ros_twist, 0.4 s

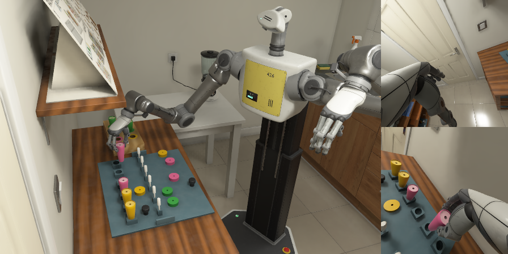R 648 -391 1031, 1 0 -100, 100 2 1, 32, tips 15 27 134, 26 75 135, 7 74 135, -11 46 60. L 509 483 1426, 0 0 -100, -100 0 0, 104, tips 9 10 133, 25 -112 135, 7 -113 135, -11 -113 131. Base. Camera 1328 794 1901, -60 -63 -49, -73 68 2

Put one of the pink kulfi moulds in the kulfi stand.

right_twist: {linear: {x: -0.136, y: -0.183, z: 0.062}, angular: {x: 0.00, y: -0.01, z: -0.28}}
right_gripper: {position: 0.017}
right_thumb: {thumb_x: 0.000, thumb_y: 0.000, thumb_z: 0.000}
right_index: {index_x: 0.000, index_y: 0.000, index_z: 0.000}
right_middle: {middle_x: 0.000, middle_y: 0.000, middle_z: 0.000}
right_ring: {ring_x: 0.000, ring_y: 0.000, ring_z: 0.000}
left_twist: {linear: {x: 0.000, y: 0.000, z: 0.000}, angular: {x: 0.00, y: 0.00, z: 0.00}}
left_gripper: {position: 0.104}
left_thumb: {thumb_x: 0.000, thumb_y: 0.000, thumb_z: 0.000}
left_index: {index_x: 0.000, index_y: 0.000, index_z: 0.000}
left_middle: {middle_x: 0.000, middle_y: 0.000, middle_z: 0.000}
left_ring: {ring_x: 0.000, ring_y: 0.000, ring_z: 0.000}
cmd_vel: {linear: {x: 0.000, y: 0.000}, angular: {z: 0.000}}
